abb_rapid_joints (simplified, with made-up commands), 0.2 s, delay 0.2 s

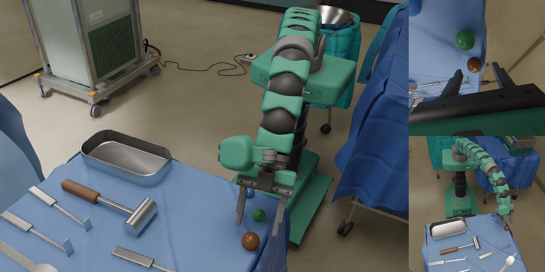R joints -8 25 -5 4 1 17 3, 892 237 905, 58 16 -80, -26 97 0, 65. Torso joints 242. Camera 1316 392 1465, -66 -44 -61, -56 83 0
MoveAbsJ [-8.2,24.6,-4.9,4.2,0.8,17.4,3.1], v10, fine, tool0;
g_MoveTo 65.0;
Set_torso [241.5];

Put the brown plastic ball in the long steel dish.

MoveAbsJ [-8.5,27.6,-4.4,0.3,-0.5,19.6,2.6], v80, fine, tool0;
